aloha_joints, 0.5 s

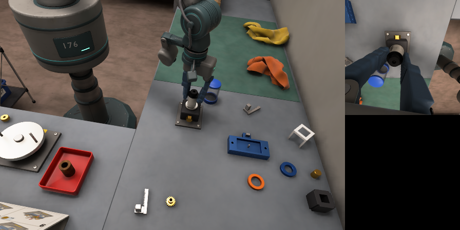R joints -22 54 79 -1 46 -103, 639 244 901, 0 -1 -100, -82 -58 0, 33. Torso joints 248. Camera 1030 -79 1390, -53 36 -77, 50 86 6
[-0.384, 0.946, 1.381, -0.013, 0.810, -1.791, 0.36, 0.248]

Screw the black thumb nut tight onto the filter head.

[-0.409, 0.960, 1.348, -0.003, 0.831, -0.628, 0.30, 0.248]
